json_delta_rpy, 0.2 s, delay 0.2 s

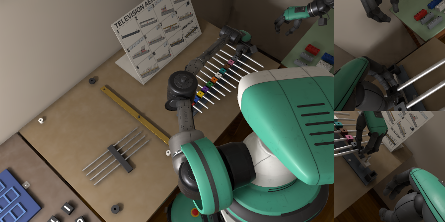R 585 -421 936, 5 6 -100, 62 78 8, 24, tips 15 27 124, 24 66 126, 6 66 126, -10 41 66, -21 39 60. L 585 -227 879, 4 -9 -100, -48 87 -10, 13, tips 15 -33 124, 24 -61 125, 7 -61 125, -10 -42 56, -22 -42 51. Base. Camera -100 360 1835, 46 -16 -87, -33 -95 0

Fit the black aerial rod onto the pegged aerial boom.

{"left": {"rotation": {"roll": -0.1, "pitch": -0.4, "yaw": 0.3}, "grip": 0.01}}
